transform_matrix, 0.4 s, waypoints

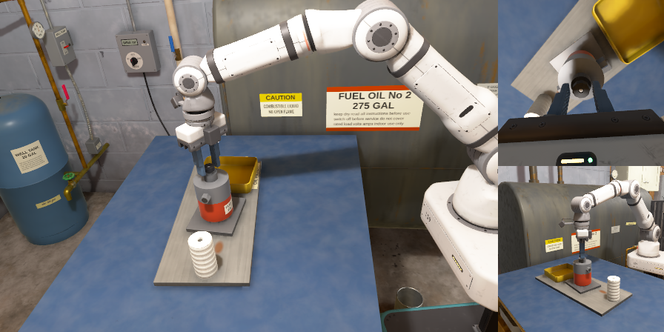R 707 -81 171, 0 0 -100, -72 -70 0, 36. Camera 592 709 679, 2 -84 -55, -99 4 -9
matrix: 0.697 -0.718 -0.001 0.707 -0.718 -0.697 0.001 -0.081 -0.001 0.000 -1.000 0.171; gripper: 0.036

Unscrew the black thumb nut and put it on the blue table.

matrix: -0.103 -0.995 0.001 0.707 -0.995 0.103 0.001 -0.081 -0.001 0.000 -1.000 0.171
